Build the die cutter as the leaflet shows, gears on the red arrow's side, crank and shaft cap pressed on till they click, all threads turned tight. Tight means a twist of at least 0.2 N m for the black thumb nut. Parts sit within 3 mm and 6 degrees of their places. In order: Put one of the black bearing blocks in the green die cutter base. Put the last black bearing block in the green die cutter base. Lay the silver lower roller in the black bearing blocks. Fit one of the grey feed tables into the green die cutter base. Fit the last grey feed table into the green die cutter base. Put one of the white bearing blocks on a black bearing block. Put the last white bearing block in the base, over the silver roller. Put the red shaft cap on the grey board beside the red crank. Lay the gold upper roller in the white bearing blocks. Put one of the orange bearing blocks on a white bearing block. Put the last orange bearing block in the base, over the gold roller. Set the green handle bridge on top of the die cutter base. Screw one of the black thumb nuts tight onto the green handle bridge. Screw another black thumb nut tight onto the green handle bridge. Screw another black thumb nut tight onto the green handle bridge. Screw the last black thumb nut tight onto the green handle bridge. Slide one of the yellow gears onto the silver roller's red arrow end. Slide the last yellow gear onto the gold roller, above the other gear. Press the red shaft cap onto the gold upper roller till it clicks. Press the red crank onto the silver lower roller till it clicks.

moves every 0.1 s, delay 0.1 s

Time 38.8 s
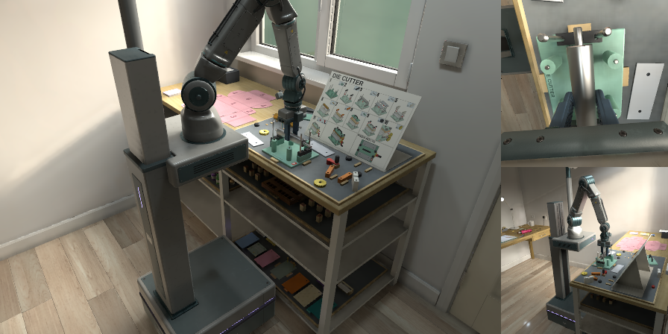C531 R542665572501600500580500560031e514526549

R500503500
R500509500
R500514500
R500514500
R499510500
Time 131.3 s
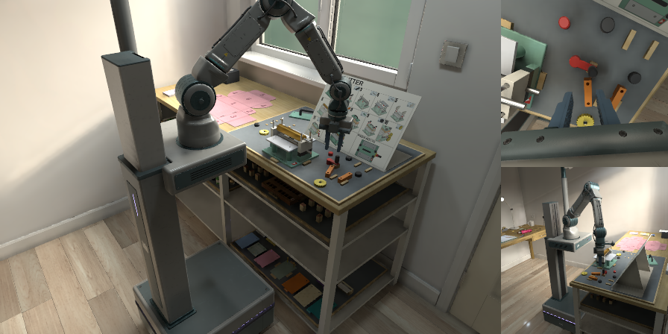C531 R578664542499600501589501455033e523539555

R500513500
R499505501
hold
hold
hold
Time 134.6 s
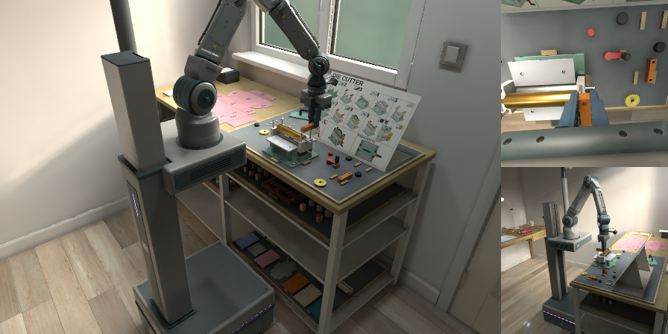C531 R560645560500600501563501422015e499525564

hold
hold
hold
hold
R500502500
R500504500
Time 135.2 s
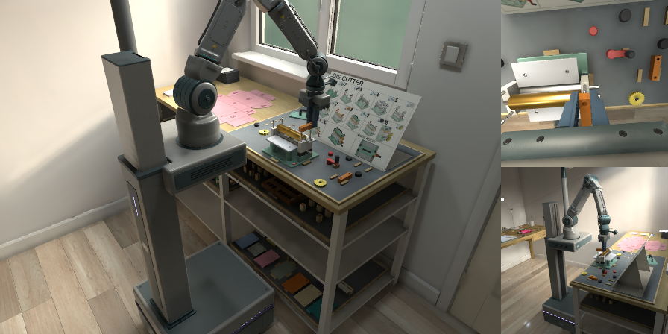C531 R559646561500600502561501421015e498525565

R501506501500499500500
R501506501500498500500
R500506501
R500506500
R500506500
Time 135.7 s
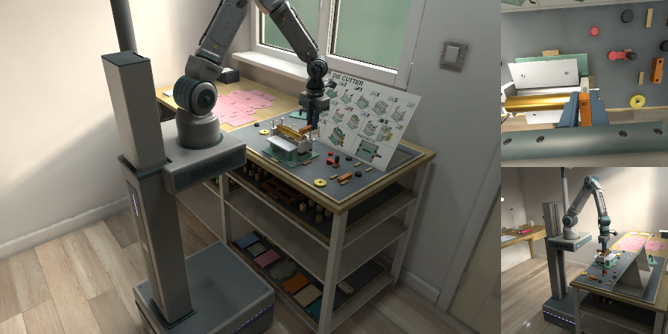C531 R559648561500600501563501422015e500526566

R500506500
R500505500
R500500500
hold
hold
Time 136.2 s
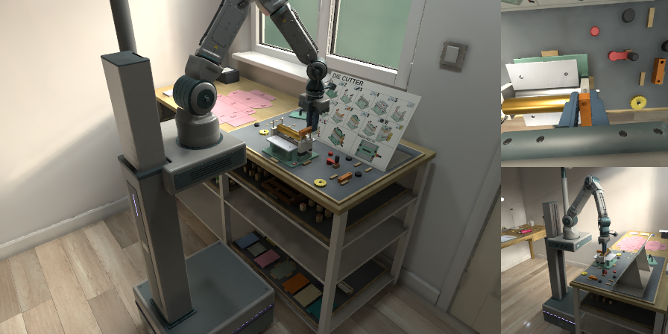C531 R559650561500600501563501422015e501526566

hold
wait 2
R500501500
R500502500500500499500
hold
R501502500
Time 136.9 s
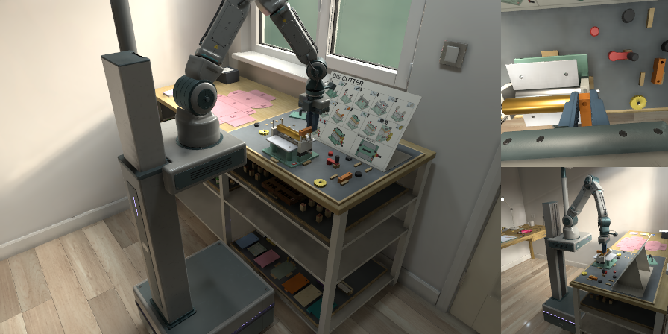C531 R559650561500600501562501422015e501526566

hold
R500502501
hold
R499502501
R499502500
hold
R499502499
R500502499
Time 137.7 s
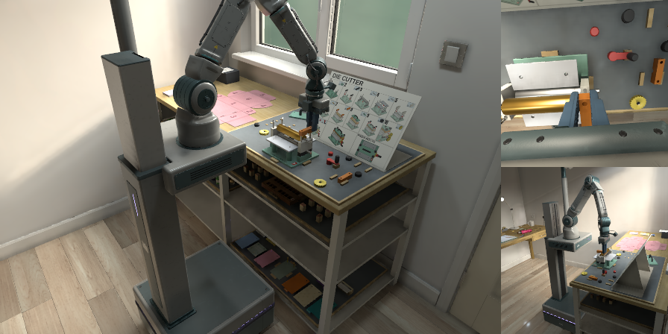C531 R559650561501600501563500422015e501526566

hold
hold
hold
R500500501
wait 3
R500506500
R500512500
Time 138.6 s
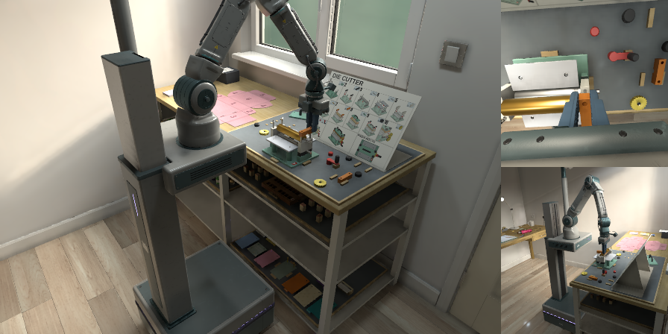C531 R559651561501600501563501422015e501526566

R500516500
R500514500
R500509500
R500503500500500500510
R500500500500500500509
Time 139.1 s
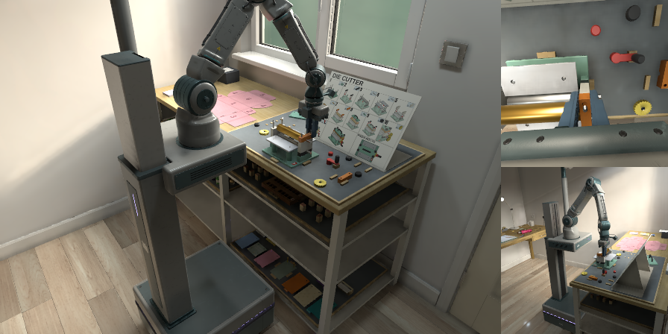C531 R559657561501600501562501422015e505529567

hold
hold
hold
hold
R500489500
R501478498
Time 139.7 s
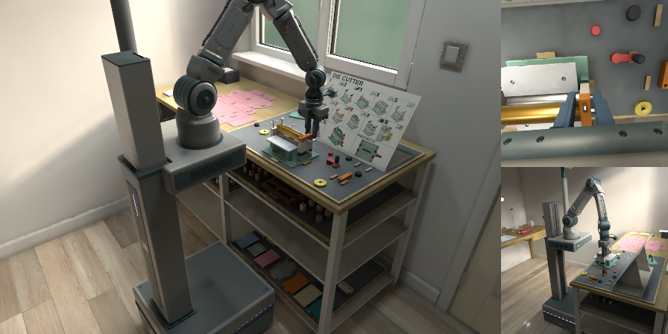C531 R559657561501600501562501422024e505529567

R509475491
R519482482500500501503
R530498474
R535513468
R537522467e538524493
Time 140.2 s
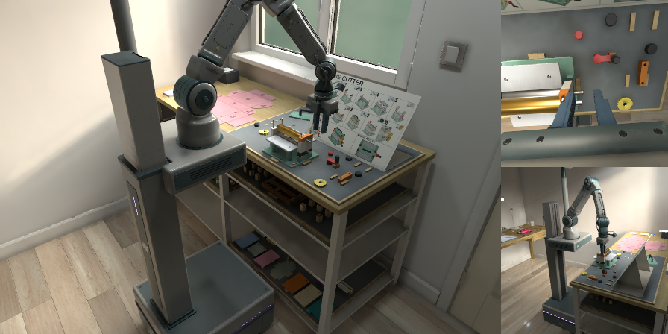C531 R568649553500600501563501422027e505528563

R538523466500501500503e538526492
R537523467e536527489
R537522467500500499500
R534524469
R529526473
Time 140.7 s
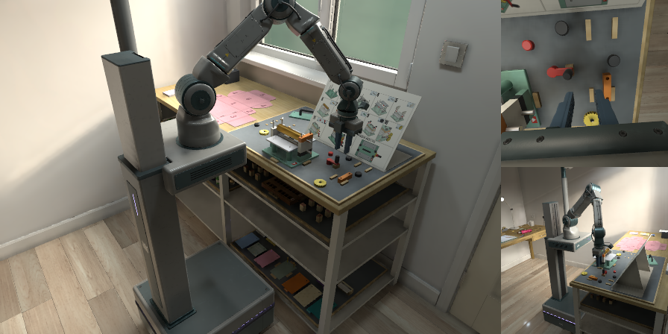C531 R586661535500600501562501422030e524541557

R519526483
R510522491
R503513497
R501505499
hold
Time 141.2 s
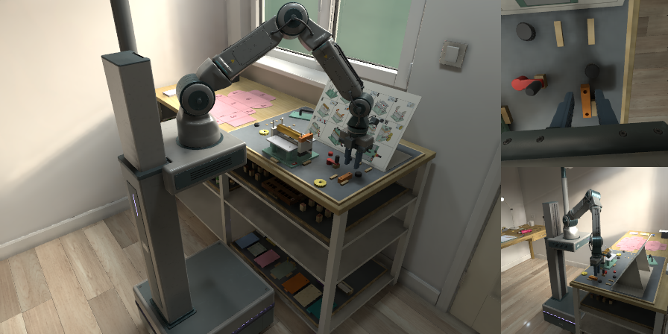C531 R593671528500600501562501422030e534551551

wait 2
R499508500500501500500
R499517499
R499523499
R499522499
R499516500
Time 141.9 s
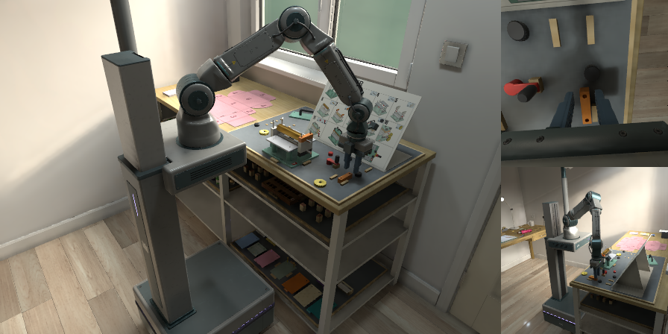C531 R593676528500600501561500421030e536555550

R499510500
R501504500
hold
R500500500
R499500500500500500470
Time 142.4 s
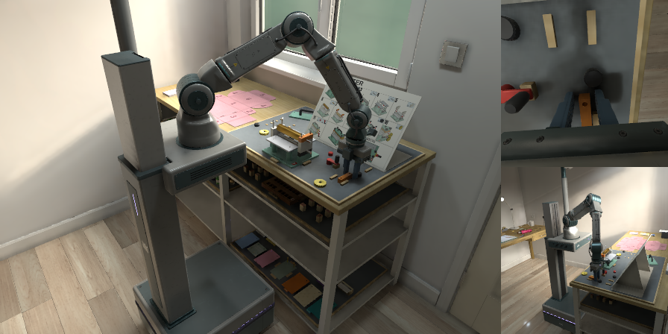C531 R593681528501600501562500421030e538558550

hold
R500500500
hold
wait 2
R500488500
R500474500e489485506
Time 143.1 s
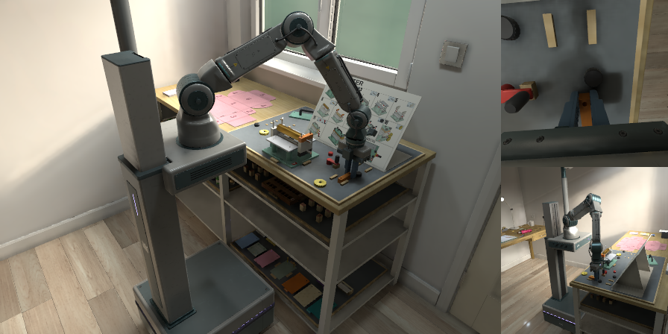C531 R593681528501600501562500421015e538558550

R500457500
R499449501
R497444504
R491445509
R481453520
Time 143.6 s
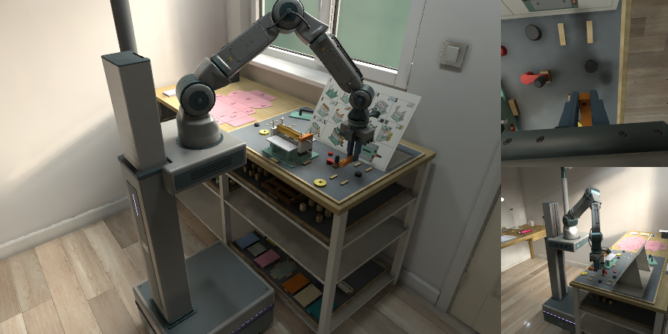C531 R592661529501600501562500421015e529545552

R471463530
R464475537
R461483540
R460490541e465481518
R460493542
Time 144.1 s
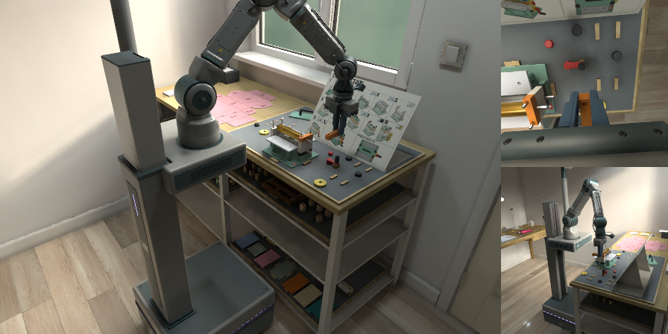C531 R578644544501600501562500421015e511530558

R460496542
R459497542500501501500
R459497542
R459497542
R460498542
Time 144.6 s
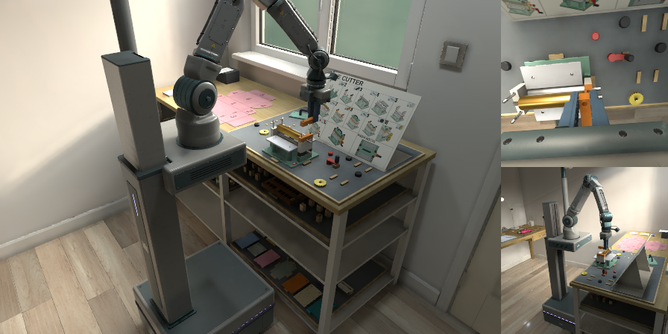C531 R558641566500600501561501421015e495523566

R460500542500500500500
R461503541
R463506538
R472511528e486503513
R483513518
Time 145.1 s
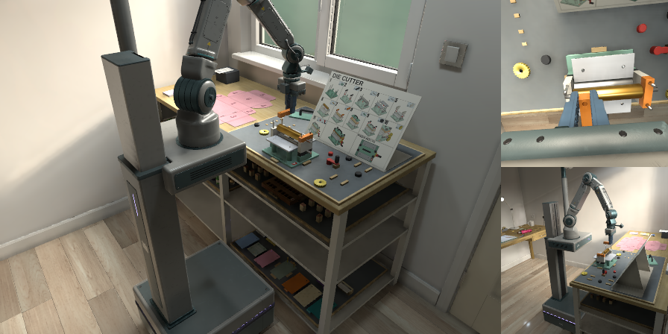C531 R539642588500600501561501420015e482520571

R493510508
hold
hold
hold
R500500500
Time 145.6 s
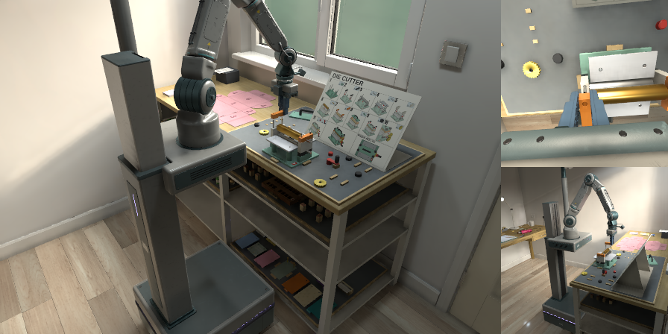C531 R535646593499600501561501421015e481522574

R500501500
R500503500
R500505499
R500506499500500499500
R500506500
R500506500
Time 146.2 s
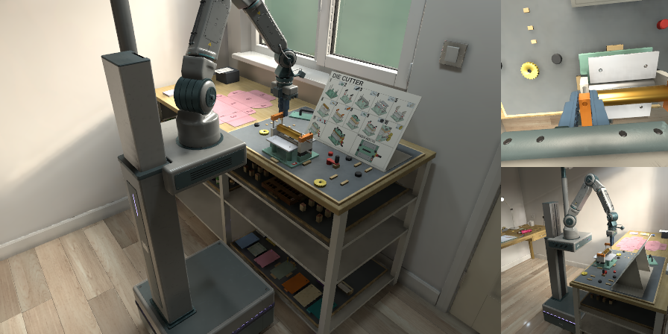C531 R535648593500600501561501420015e481522575

R500506500
R500506500
R500505500
hold
hold
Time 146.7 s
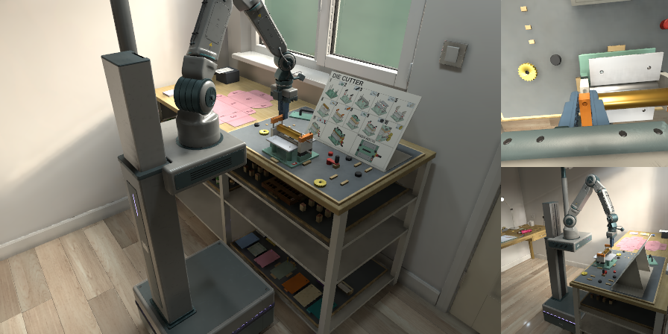C531 R535651593500600501561501421015e483524576

hold
R500506500
R500512500
R500515500
R500512500
R500507500
